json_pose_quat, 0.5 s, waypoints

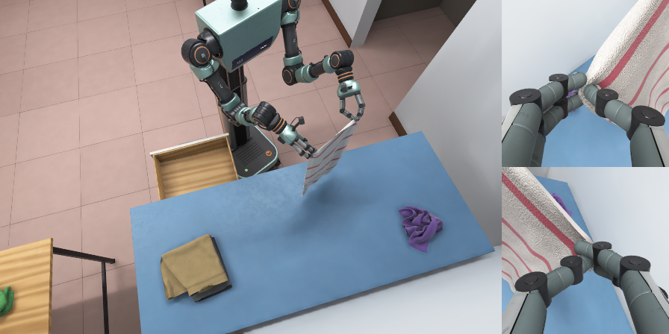R 646 -126 1346, 81 34 -48, 58 -61 54, 0, tips 0 1 143, 12 -3 145, -12 15 145. L 646 114 1345, 81 -35 -48, -59 -58 -56, 0, tips 0 7 145, 12 -7 147, -12 -7 147. Base. Camera 899 -585 2301, -33 23 -91, 63 78 -4
{"right": {"position": [0.646, -0.126, 1.346], "rotation": [0.066, 0.741, 0.434, 0.508], "gripper": 0.000, "thumb": [0.000, 0.001, 0.143], "index": [0.012, -0.003, 0.145], "middle": [-0.012, 0.015, 0.145]}, "left": {"position": [0.646, 0.114, 1.345], "rotation": [0.074, -0.731, 0.451, -0.507], "gripper": 0.000, "thumb": [0.000, 0.007, 0.145], "index": [0.012, -0.007, 0.147], "middle": [-0.012, -0.007, 0.147]}, "base": [0.000, 0.000, 0.000]}

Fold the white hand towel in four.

{"right": {"position": [0.643, -0.126, 1.347], "rotation": [0.067, 0.741, 0.433, 0.509], "thumb": [0.000, 0.023, 0.128], "index": [0.012, -0.022, 0.134], "middle": [-0.012, -0.001, 0.137]}, "left": {"position": [0.643, 0.114, 1.347], "rotation": [0.074, -0.730, 0.451, -0.508], "thumb": [0.000, -0.019, 0.128], "index": [0.012, 0.016, 0.134], "middle": [-0.012, 0.017, 0.134]}, "base": [-0.001, 0.000, 0.000]}
